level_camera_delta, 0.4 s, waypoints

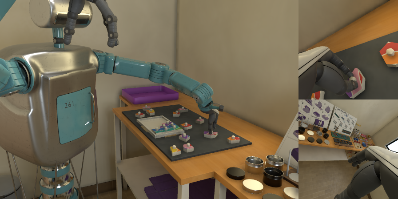R -125 21 558, 0 100 0, 91 0 -41, 96, tips 15 -12 123, 21 106 124, 4 106 125. L 289 454 1131, 0 100 0, -54 0 -84, 2, tips 15 -33 124, 16 -58 126, 6 -44 73. Base. Camera 496, 0 26 97, 100 0 0

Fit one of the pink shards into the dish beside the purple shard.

R499500500500500500500 L500496500501501500498t501491497i502509497m500500496 B500500500
